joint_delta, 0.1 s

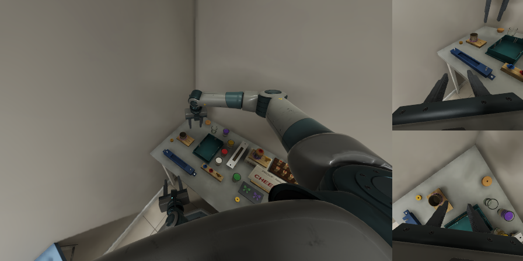R joints 67 30 -88 83 -115 75 -117, 676 -183 124, 12 -2 -99, -13 -99 0, 59. L joints -14 16 -58 121 -51 -71 62, 373 39 78, 81 0 -58, 0 -100 0, 60. Torso joints 918. Base. Camera 126 -22 816, 58 -18 -79, -29 -96 0

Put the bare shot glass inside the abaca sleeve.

R500556516488543510497500 B500500500
